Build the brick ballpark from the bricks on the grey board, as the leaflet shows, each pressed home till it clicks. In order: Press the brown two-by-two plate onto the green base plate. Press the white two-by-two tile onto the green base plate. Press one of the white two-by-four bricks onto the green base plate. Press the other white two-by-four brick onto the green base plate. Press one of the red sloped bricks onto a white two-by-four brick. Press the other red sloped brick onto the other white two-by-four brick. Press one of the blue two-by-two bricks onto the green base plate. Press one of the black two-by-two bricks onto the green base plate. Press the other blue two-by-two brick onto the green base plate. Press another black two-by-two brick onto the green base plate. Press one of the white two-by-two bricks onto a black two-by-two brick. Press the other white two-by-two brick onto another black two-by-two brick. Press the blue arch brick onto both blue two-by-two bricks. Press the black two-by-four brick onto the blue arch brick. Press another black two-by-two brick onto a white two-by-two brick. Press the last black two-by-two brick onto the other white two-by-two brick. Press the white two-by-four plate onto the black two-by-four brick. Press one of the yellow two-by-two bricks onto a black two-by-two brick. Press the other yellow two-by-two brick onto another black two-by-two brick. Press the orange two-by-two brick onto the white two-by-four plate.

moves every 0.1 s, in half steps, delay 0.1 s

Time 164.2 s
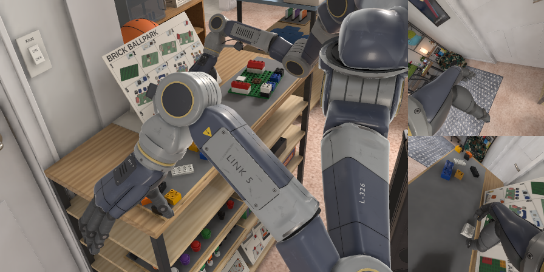C537 R482673540500600500429500430057t515511624i523582625m506583626r490540566l479539560e559635519 L455613349500600500595500530096t515512623i521394624m504394625r487393622l472396602e525604307

R502528500i500495500m500495500
R502528502500500500500t500504500i500495500m500495500
R502524500t500504500i500495500m500494500
R502514500i500495500m500494500
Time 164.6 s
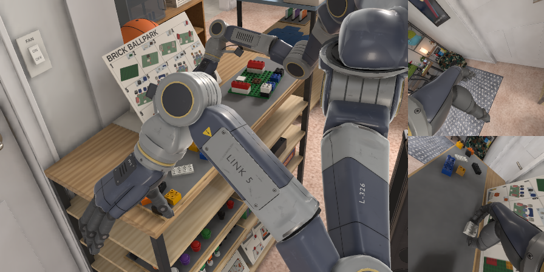C537 R482678540500600500429500430045t515517624i523576625m506577626r490540566l479539560e559636517 L455613349499600500595500530096t515512623i521394624m504394625r487393622l472396602e525604307

R502506500t500504500i500495500m500494500
Rt500504500i500495500m500494500
Rt500504500i500495500m500494500
Rt500504500i500495500m500494500
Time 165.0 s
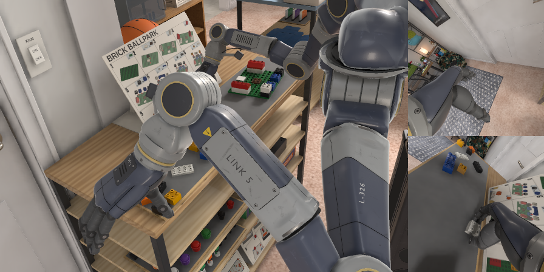C537 R482681540500600500429500430033t515522624i523570625m506569626r490540566l479539560e559636517 L455613349500600500595500530096t515512623i521394624m504394625r487393622l472396602e525604307

Rt499500500i500495500m500499500
Rt500504499i500498499m500497498
Rt501514497i499495498m500493497r500500498l500501498
Rt502524494i499491497m500489496r500500497l501500497
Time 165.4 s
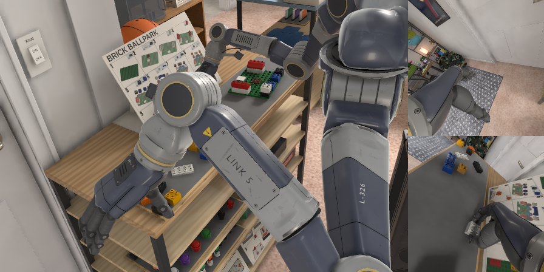C537 R482681540500600500429500430029t515522625i524566626m506566626r490540566l479539560e559636517 L455613349500600500595500530096t515512623i521394624m504394625r487393622l472396602e525604307

Rt502525493i499489497m500489496l501501497
Rt502525493i499488497m499488496r500500497l501501497
R504494499500502500500m499487495r500500497
R507472503500510500500l500500498
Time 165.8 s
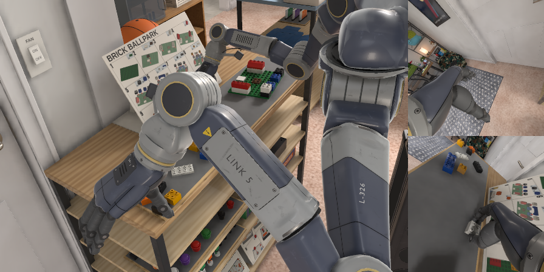C537 R482681540500600500429500430026t515524624i524566625m507566625r490540562l479540556e559636517 L455613349500600500595500530096t515512623i521394624m504394625r487393622l472396602e525604307

R514448507500520500500r500501497l500500498e519504502
R533436517500528502500
R552434529500534500500t502525492r500501497l500501498
R566444541500536500500
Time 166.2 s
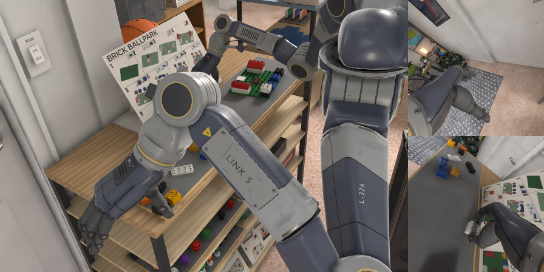C537 R485671542500600501420500440026t515524624i524565625m506565625r490541559l479540553e563638516 L455613349500600500595500530096t515512623i521394624m504394625r487393622l472396602e525604307

R574456545500536500500
R578468548498536500500r500501499l500501499
R581474550498536500500
R583480551500536498500
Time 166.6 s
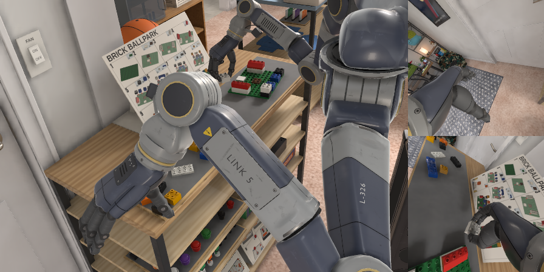C537 R500661552499600500407499464026t515525624i524566625m506565625r490542557l478541552e571641514 L455613349499600500595500530096t515512623i521394624m504394625r487393622l472396602e525604307

R583486551500536498500
R583490551500536500500
R583494551500536500500
R583498551500534500500
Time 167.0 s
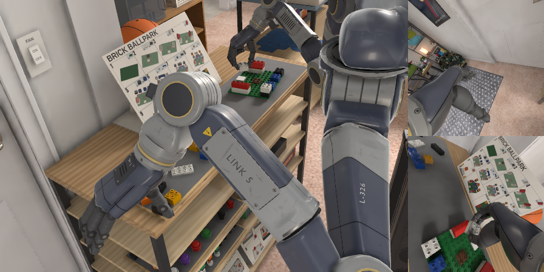C537 R518658563499600500400499491026t515525624i524566625m506565625r490542557l478542551e577643511 L455613349500600500595500530096t515512623i521394624m504394625r487393622l472396602e525604307

R583502549500534500500
R583506551500536498500e525502494
R583512551500536498500
R580520548502536500500
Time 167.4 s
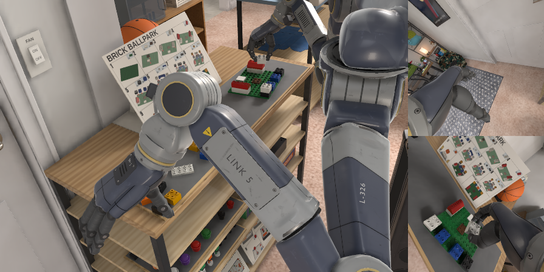C537 R536658574499600500402499518026t515525624i524566625m506565625r490542557l478542551e582643509 L455613349500600500595500530096t515512623i521394624m504394625r487393622l472396602e525604307

R571530544502534500500
R552542531500522500500
R531546518500510500500
R513540505
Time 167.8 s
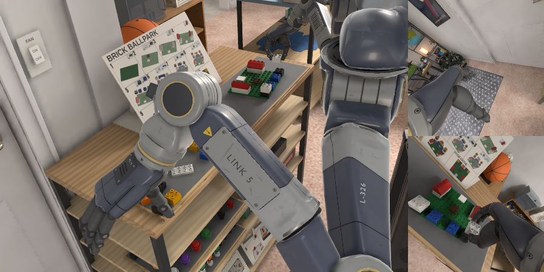C537 R551665584499600500408499540026t515525624i524566625m506565625r490542557l478542551e585644507 L455613349499600500595500530096t515512623i521394624m504394625r487393622l472396602e525604307

R504528501
R502514500
hold
Rt503524492i498488496r499501499
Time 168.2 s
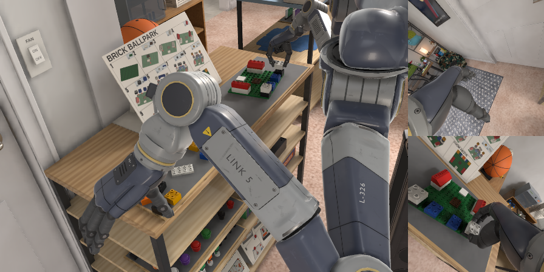C537 R553672585500600500409500542026t515525624i524566625m506565625r490542557l478542551e585645505 L455613349500600500595500530096t515512623i521394624m504394625r487393622l472396602e525604307

hold
hold
R500504500500502500500
R500506500
